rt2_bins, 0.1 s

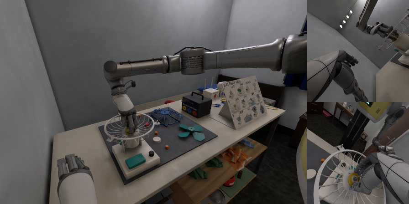R 635 -16 162, 0 0 -100, -94 33 0, 31, tips 15 28 134, 25 74 135, 7 75 136, -11 43 71. L 543 257 157, 81 -3 -59, -56 28 -78, 104, tips 9 10 133, 25 -112 135, 7 -113 135, -11 -113 131. Base. Camera 210 315 507, 60 -70 -39, -76 -65 -1

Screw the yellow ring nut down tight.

0 128 128 126 128 127 96 178 128 128 128 128 128 128 128 128 128 128 128 128 128 128 128 128 128 128 0 128 128 128 128 128 128 128 128 128 128 128 128 128 128 128
